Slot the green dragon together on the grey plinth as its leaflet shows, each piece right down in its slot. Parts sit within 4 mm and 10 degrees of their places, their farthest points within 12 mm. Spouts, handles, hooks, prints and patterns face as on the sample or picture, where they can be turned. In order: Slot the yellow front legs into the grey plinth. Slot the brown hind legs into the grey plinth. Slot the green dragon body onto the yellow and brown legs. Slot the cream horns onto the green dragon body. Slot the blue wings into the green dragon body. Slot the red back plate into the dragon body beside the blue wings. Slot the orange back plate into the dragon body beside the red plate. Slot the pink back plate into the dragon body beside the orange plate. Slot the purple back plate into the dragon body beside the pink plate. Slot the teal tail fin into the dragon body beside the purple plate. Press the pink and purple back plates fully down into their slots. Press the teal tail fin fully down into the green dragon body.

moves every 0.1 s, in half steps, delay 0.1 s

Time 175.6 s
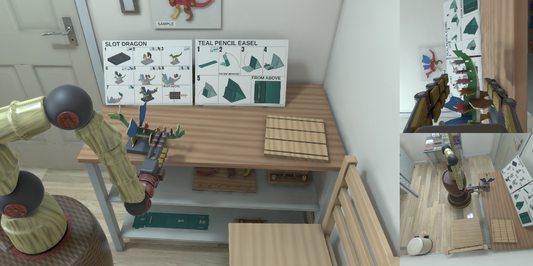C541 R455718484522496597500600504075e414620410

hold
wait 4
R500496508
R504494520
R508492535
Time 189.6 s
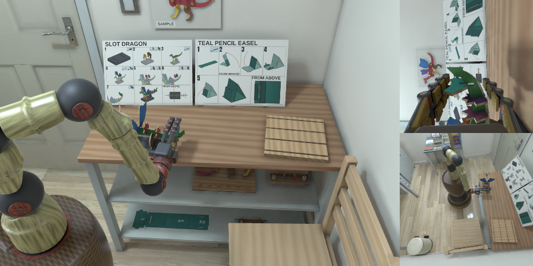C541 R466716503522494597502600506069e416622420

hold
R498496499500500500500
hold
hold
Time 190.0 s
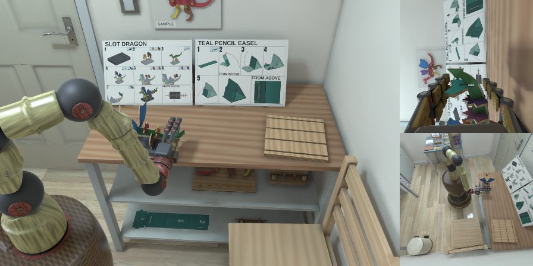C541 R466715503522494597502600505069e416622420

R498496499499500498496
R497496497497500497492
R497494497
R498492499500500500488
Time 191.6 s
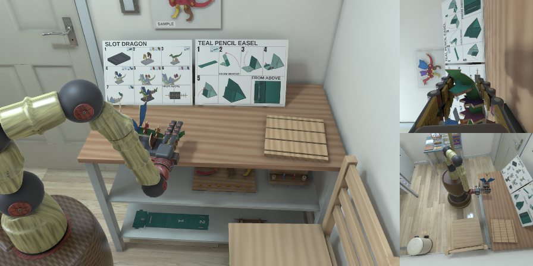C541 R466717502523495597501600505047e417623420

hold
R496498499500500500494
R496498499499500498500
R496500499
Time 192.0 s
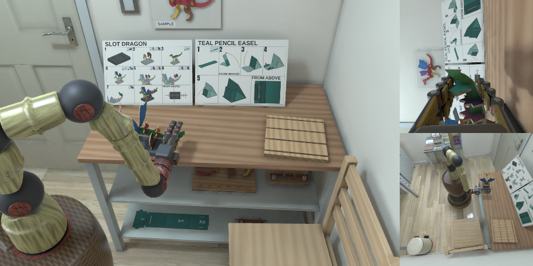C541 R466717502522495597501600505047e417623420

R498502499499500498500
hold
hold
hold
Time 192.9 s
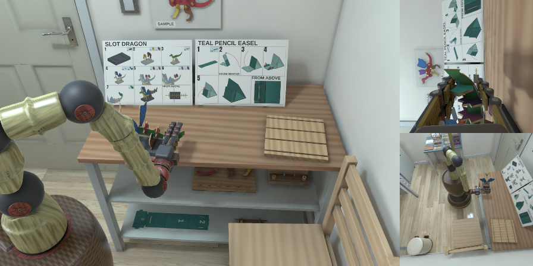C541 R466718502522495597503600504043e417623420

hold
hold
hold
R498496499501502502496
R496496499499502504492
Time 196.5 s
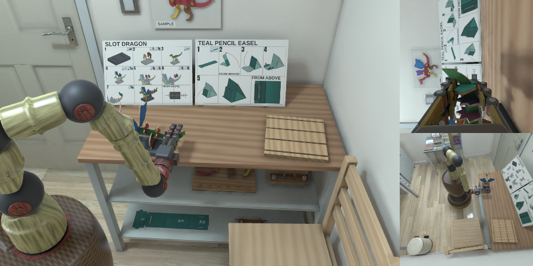C541 R466719503522498598501600502033e417623420

hold
hold
hold
hold
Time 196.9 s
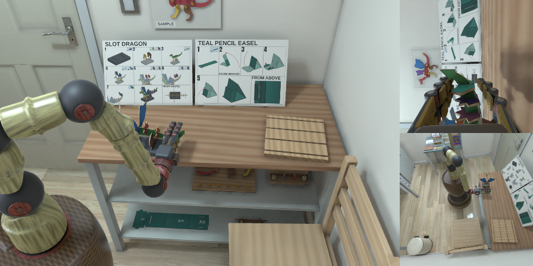C541 R466719503522498598501600502055e417623420

R496496499
R491496498
R488498487
R487498470
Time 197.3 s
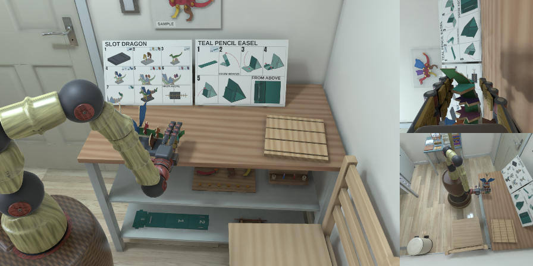C541 R465719502522498598501600502056e417622420

R485498454
R483500440
R484500436
R485500440
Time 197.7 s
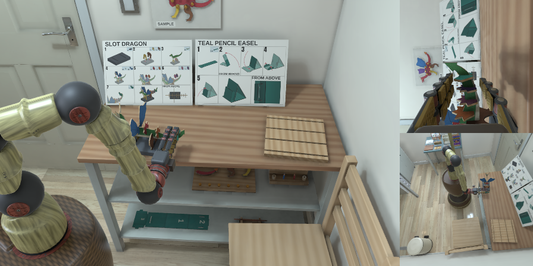C541 R462719494522498598501600502056e416622415

R487492448498500501500
R486480452492500502500
R488470460488500501500
R491466467486498502500
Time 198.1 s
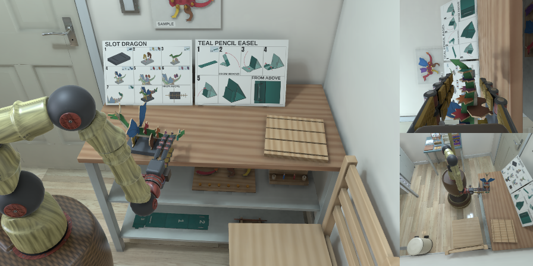C541 R460718482522501597500600499056e414618408

R491470477488498503500
R496478487492500502500
R498486492
R499492496498500501500
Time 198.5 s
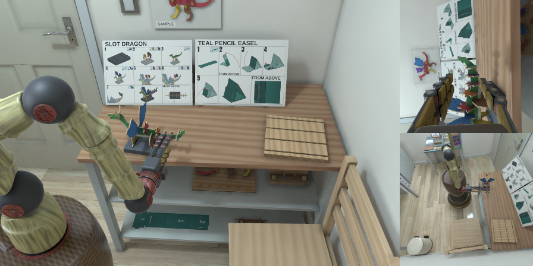C541 R458713476522509597498600491056e406609403

hold
hold
hold
hold
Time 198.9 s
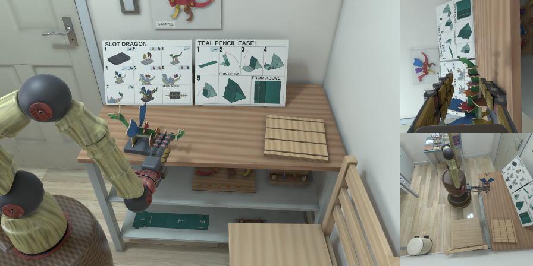C541 R458712476522510597498599490056e406608403

hold
hold
hold
hold
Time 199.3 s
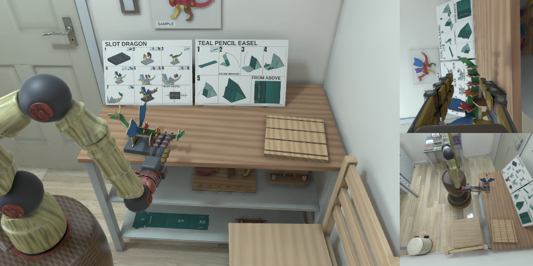C541 R458712476522510597498600490056e406608403

hold
hold
hold
hold
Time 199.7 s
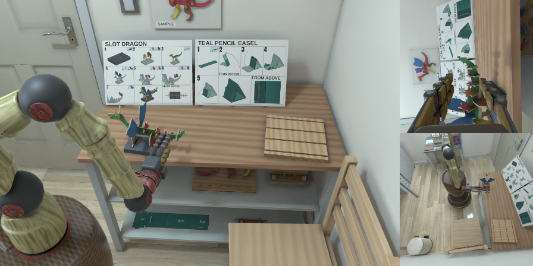C541 R458712476522510597498600490056e406608403

done
